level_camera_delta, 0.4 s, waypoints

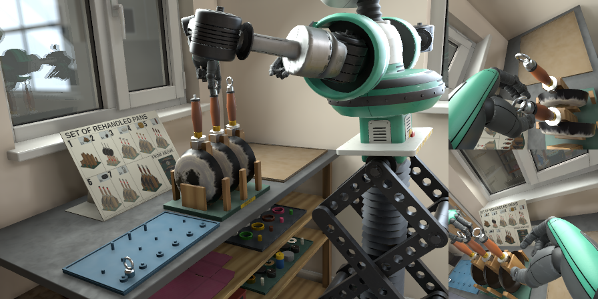R 186 106 1472, -50 47 -72, -82 0 57, 21, tips 14 22 125, 15 72 126, 6 43 74, -10 40 66, -22 39 59. L -42 133 1276, 1 100 0, -17 0 -99, 25, tips 16 -27 124, 24 -67 125, 6 -67 125, -10 -41 60, -22 -40 55. Base. Camera 490, -1 25 97, 100 6 0

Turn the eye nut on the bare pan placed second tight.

R500501500t500500500i500500500m500500500r500500500l500501500 L501500501500406499501t499501500i500499501m500500500r500501505l500500503 B500500500
